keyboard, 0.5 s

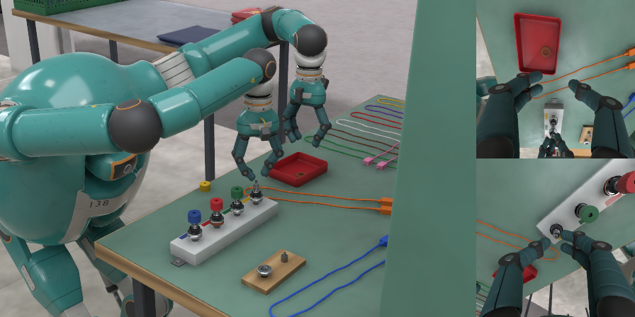R 43 592 1200, 1 100 1, -97 1 -23, 14, tips 0 -16 145, 12 15 146, -12 15 146. L 161 578 1346, 0 100 0, 76 0 -65, 40, tips 0 29 145, 12 -28 146, -12 -28 146. Base. Camera 704, 0 42 91, 100 0 0

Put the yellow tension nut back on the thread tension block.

R> a39 r10 w40 z22 thumb 0 -11 0 index 0 11 0 middle 0 11 0
